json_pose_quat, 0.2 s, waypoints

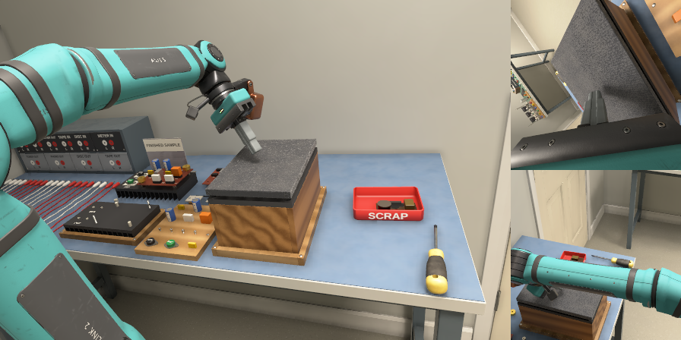R 438 -132 198, -24 -51 -82, 35 75 -57, 0. Camera -232 -413 476, 84 36 -42, 33 -93 -15
{"arm": {"position": [0.438, -0.132, 0.198], "rotation": [0.063, -0.208, -0.932, 0.290], "gripper": 0.000}}

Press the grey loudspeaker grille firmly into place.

{"arm": {"position": [0.439, -0.156, 0.188], "rotation": [0.065, -0.252, -0.937, 0.232]}}
